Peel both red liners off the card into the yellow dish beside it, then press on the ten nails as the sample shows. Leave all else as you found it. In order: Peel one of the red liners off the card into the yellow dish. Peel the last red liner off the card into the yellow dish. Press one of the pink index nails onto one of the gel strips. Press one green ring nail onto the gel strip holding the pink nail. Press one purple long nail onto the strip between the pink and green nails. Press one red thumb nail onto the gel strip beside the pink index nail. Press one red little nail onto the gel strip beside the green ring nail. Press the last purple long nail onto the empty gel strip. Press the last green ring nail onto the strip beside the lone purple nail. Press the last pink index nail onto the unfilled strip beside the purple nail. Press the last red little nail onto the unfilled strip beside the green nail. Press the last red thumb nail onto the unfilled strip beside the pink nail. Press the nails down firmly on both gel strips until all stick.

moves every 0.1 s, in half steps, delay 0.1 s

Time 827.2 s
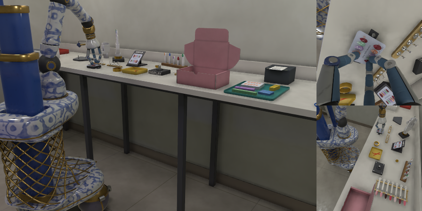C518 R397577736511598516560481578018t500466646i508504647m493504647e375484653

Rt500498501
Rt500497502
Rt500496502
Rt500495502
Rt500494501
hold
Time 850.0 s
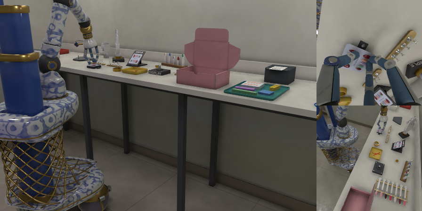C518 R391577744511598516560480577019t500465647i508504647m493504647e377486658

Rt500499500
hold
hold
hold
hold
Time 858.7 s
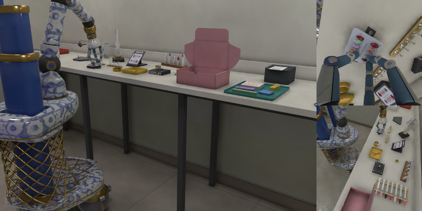C518 R399577738511598516560480577019t500464647i508504647m493504647e376484654

hold
hold
hold
hold
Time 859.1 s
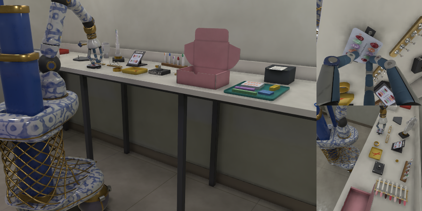C518 R399577738512598516560480577019t500464647i508504647m493504647e376484654

hold
R500498500
hold
R500498500
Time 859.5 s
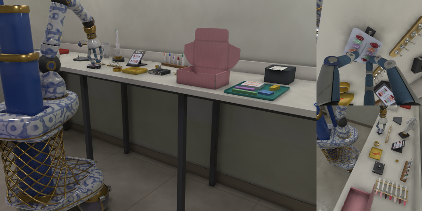C518 R399577738512598516560480577019t500464647i508504647m493504647e376484654

R501498503
R504498505
R504500505
R504504505
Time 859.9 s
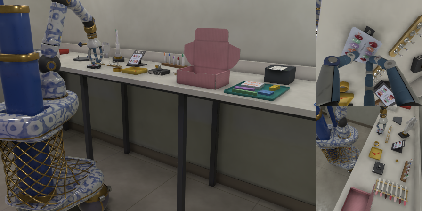C518 R400577739511598516560480577019t500464647i508504647m493504647e377485655

R503506504
R501506503
hold
R498502499
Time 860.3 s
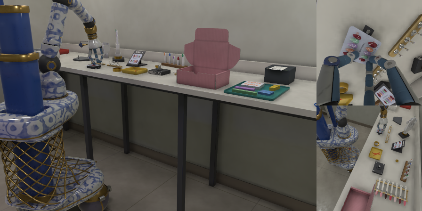C518 R400578739512598516560480577019t500464647i508504647m493504647e377485655

hold
R499500497
R499500497
R497500496
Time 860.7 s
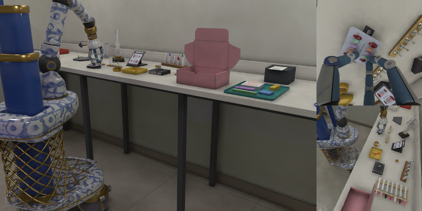C518 R400578739512598516560480577019t500465647i508504647m493504647e377485655

hold
hold
R498500499
Rt500501500
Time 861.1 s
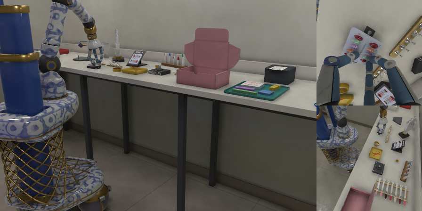C518 R399578739511598516560480577019t500465646i508504647m493504647e377485655

hold
hold
hold
Rt500499500
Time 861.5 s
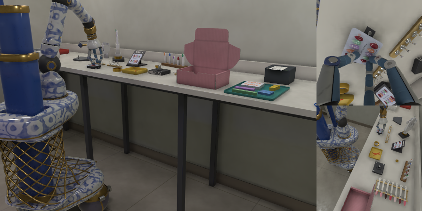C518 R399578738511598516560480577018t500466646i508504647m493504647e377485655

hold
R500498500
Rt500499500
R500496500
R500494500
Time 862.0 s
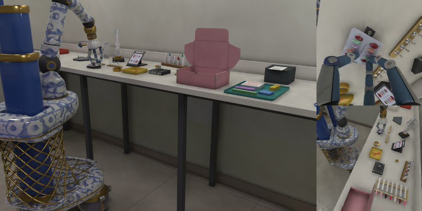C518 R399578738511598516560480577019t500464646i508504647m493504647e377485655

R498496499
hold
hold
R501502498
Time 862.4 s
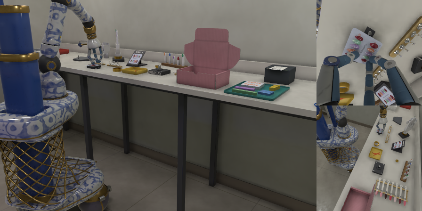C518 R399577738512598516560480577019t500464646i508504647m493504647e376484654

hold
hold
R500500500
hold
R500502500
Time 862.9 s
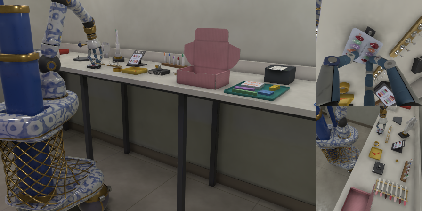C518 R399578738512598516560480577019t500464646i508504647m493504647e376484654

hold
hold
hold
Rt500500501
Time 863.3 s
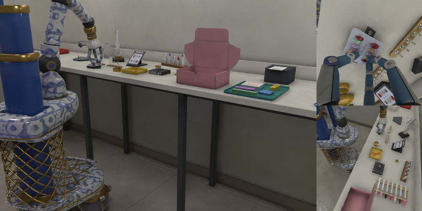C518 R399578738511598516560480577019t500465646i508504647m493504647e376484654

Rt500501501
Rt500501500
hold
Rt500499500
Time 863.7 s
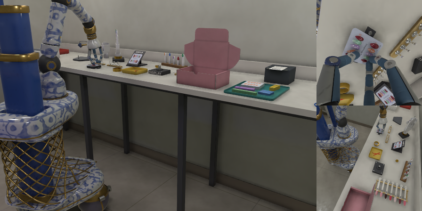C518 R399578738511598516560480577018t500466647i508504647m493504647e376485654

hold
hold
R499498502
R501496503
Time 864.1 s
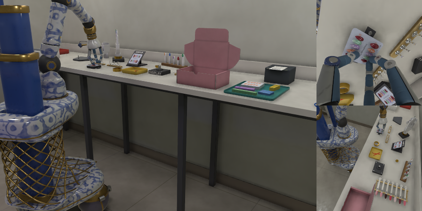C518 R399578738512598516560480577019t500465647i508504647m493504647e376485654

R502496501
R500494500
R498492499
R496494495
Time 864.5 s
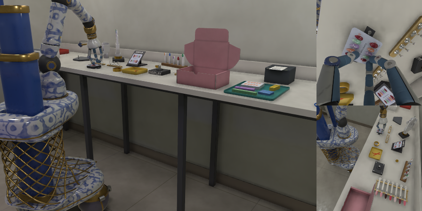C518 R399577738512598516560480577019t500465647i508504647m493504647e376484654

R492498489
R489500483
R486500479
R486500479
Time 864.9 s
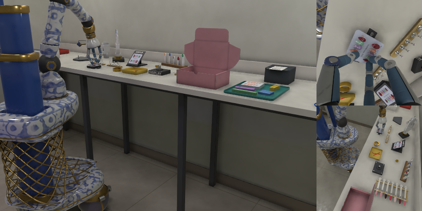C518 R397576736512598517560480577019t500465647i508504647m493504647e372483652

R489502483
R493504487
R495504493
R497504496
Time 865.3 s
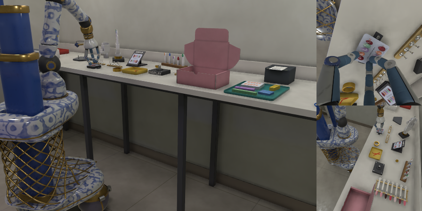C518 R395577733512598517560480577019t500465647i508504647m493504647e369482650

hold
hold
hold
R502500501
R502502501
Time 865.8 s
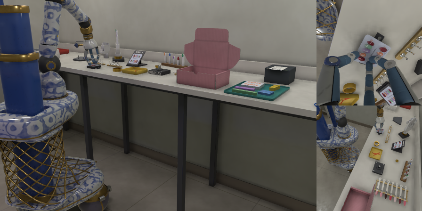C518 R395577732512598516560480577019t500465647i508504647m493504647e370482650

R501502503
R501502503
hold
R502500501
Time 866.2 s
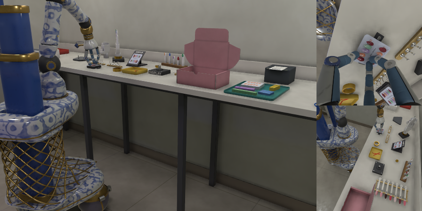C518 R395578733512598516560480577019t500465647i508504647m493504647e370483650

R502500501
hold
R501500503
hold
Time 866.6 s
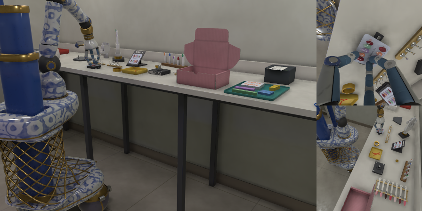C518 R395578733512598516560480577019t500465647i508504647m493504647e371483651

hold
R502500501
hold
R501500503t500499499
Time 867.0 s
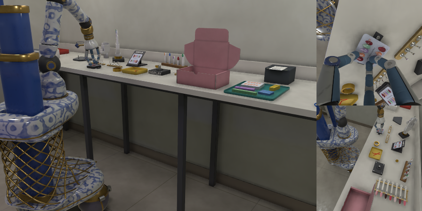C518 R396578733511598516560480577019t500465647i508504647m493504647e371483651

R501500503
Rt500500499
R502500501
Rt500500501
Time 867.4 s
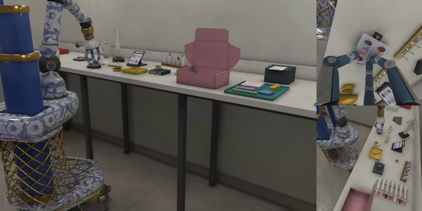C518 R396578734512598516560480577019t500464646i508504647m493504647e372483651

hold
hold
Rt500501500
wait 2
Rt500501499
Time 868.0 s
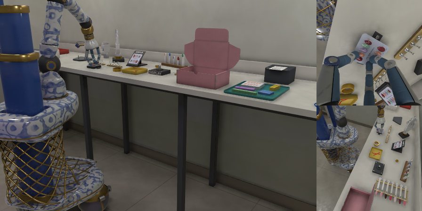C518 R396578734511598516560480577019t500465647i508504647m493504647e372483651

R502500501
hold
Rt500499501
R499498502
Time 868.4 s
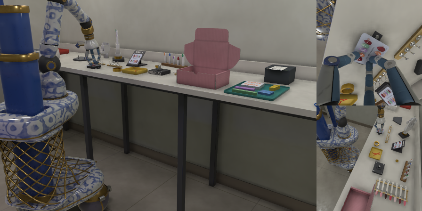C518 R396578734511598516560480577018t500466646i508504647m493504647e372483651

hold
Rt500499500
hold
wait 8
R499498497
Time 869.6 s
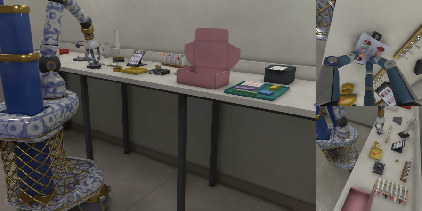C518 R396578734512598516560480577019t500464647i508504647m493504647e372483651

hold
hold
hold
R500498500
R500496500
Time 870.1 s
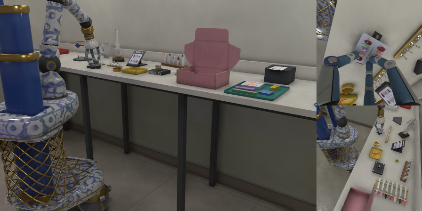C518 R396578734512598516560480577019t500464647i508504647m493504647e371483651

R500494500
R502494501
hold
hold
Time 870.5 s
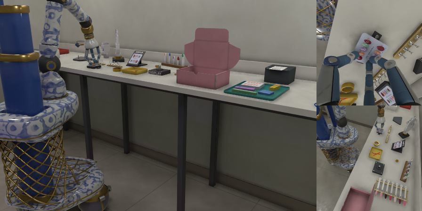C518 R396577734512598516560480577019t500464647i508504647m493504647e371483651

hold
R503500506
R509498514
R511502514
R506504510
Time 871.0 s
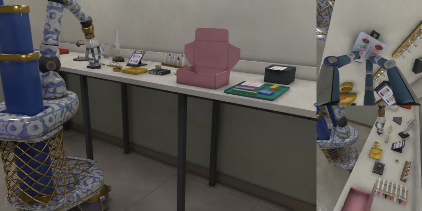C518 R397577736511598516560480577019t500464647i508504647m493504647e373484653

R502504505
R502504501
Rt500501500
R500506500
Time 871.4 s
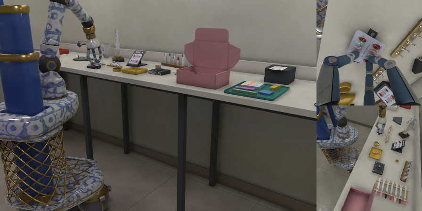C518 R398577737511598516560480577019t500464646i508504647m493504647e374484653

Rt500502500
R502508501
R502508501t500501501
R502508501
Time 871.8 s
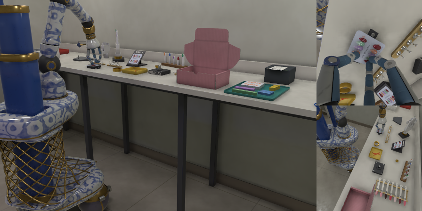C518 R398578737511598516560481577018t500466646i508504647m493504647e375484653

Rt500499502
R501510503t500497502
Rt500495502
Rt500493502
Rt500492502
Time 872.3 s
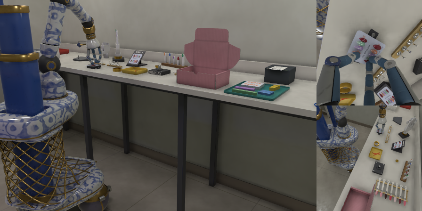C518 R398577737511598515560481578018t500466646i508504647m493504647e375484654

Rt500491502
Rt500490501
Rt500489501
hold
Rt500490502
Rt500491503
Rt500492504
Rt500493504
R500508500t500494504
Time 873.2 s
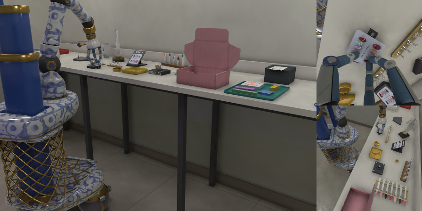C518 R398577737511598516560481578018t500465647i508504647m493504647e375484654

R500506500
R500506500t500493502
R500506500t500493501
R500504500t500492499
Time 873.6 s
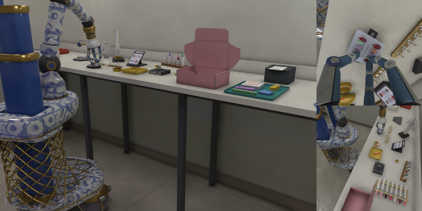C518 R398577737511598516560481578018t500466648i508504647m493504647e375484653

R500502500t500492498
R500500500t500493497
Rt500498497
R500496500t500504500
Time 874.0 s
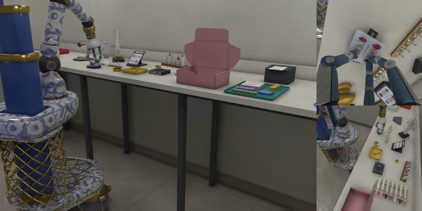C518 R398577737511598516560480577023t500458645i508504647m493504647e374484653

Rt500505502
hold
Rt500503501
hold
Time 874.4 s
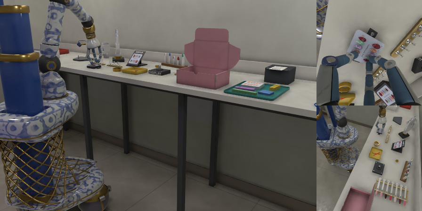C518 R398577737512598516560480577020t500463646i508504647m493504647e374484653

hold
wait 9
R503498504
R503498506
R505502507
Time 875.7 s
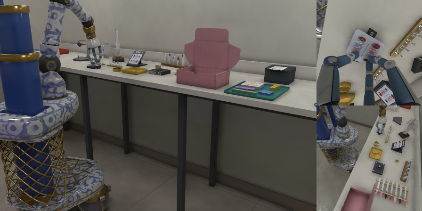C518 R398577737511598516560480577019t500464646i508504647m493504647e375484653

R504504505
hold
hold
R500500500
hold
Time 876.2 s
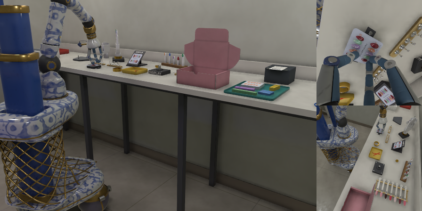C518 R399577738512598516560480577019t500464646i508504647m493504647e375484654

hold
hold
R500502500
hold
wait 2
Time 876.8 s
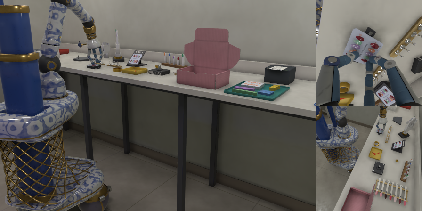C518 R399577738511598516560480577019t500465646i508504647m493504647e376484654

hold
R500498500
hold
R500498500
R500498500
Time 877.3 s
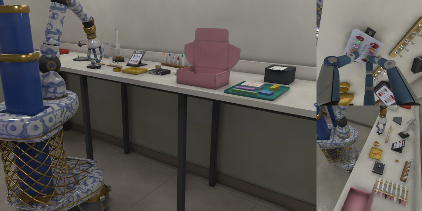C518 R399577738511598516560480577019t500465646i508504647m493504647e375484654

R500496500
hold
hold
hold
R495498493
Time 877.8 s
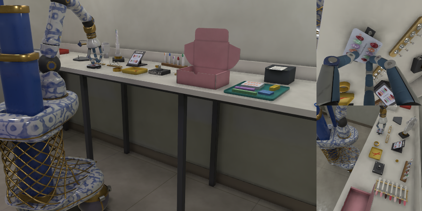C518 R399577738512598516560480577019t500465646i508504647m493504647e375484654

R490496484
R483496476
R482502475
R486506484
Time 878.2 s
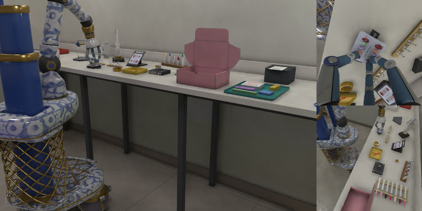C518 R396576734512598517560480577019t500465646i508504647m493504647e370483651

R493510492
R498508499
R502504501
hold
